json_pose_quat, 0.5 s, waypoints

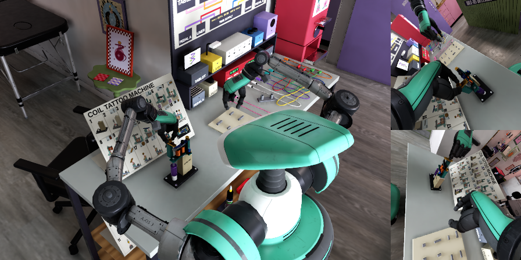R 423 -366 1120, 0 0 -100, 59 81 0, 15, tips 15 26 125, 15 68 125, 6 43 74, -10 40 66, -21 39 59. L 485 -75 1104, -1 -5 -100, 21 98 -5, 2, tips 15 -34 124, 16 -58 126, 7 -44 68, -10 -40 60, -21 -40 54. Base. Camera -223 566 1950, 51 -56 -65, -74 -67 0
{"right": {"position": [0.423, -0.366, 1.120], "rotation": [0.002, -0.309, -0.951, 0.000], "gripper": 0.015, "thumb": [0.015, 0.026, 0.125], "index": [0.015, 0.068, 0.125], "middle": [0.006, 0.043, 0.074], "ring": [-0.010, 0.040, 0.066], "little": [-0.021, 0.039, 0.059]}, "left": {"position": [0.485, -0.075, 1.104], "rotation": [0.004, -0.106, -0.994, 0.023], "gripper": 0.002, "thumb": [0.015, -0.034, 0.124], "index": [0.016, -0.058, 0.126], "middle": [0.007, -0.044, 0.068], "ring": [-0.010, -0.040, 0.060], "little": [-0.021, -0.040, 0.054]}, "base": [0.000, 0.000, 0.000]}

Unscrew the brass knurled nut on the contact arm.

{"right": {"gripper": 0.014, "ring": [-0.010, 0.040, 0.065]}, "left": {"position": [0.486, -0.074, 1.104], "rotation": [0.005, -0.032, -0.999, 0.020], "gripper": 0.000, "thumb": [0.016, -0.042, 0.122], "index": [0.017, -0.050, 0.123], "middle": [0.007, -0.045, 0.064], "ring": [-0.010, -0.041, 0.058], "little": [-0.021, -0.041, 0.052]}}
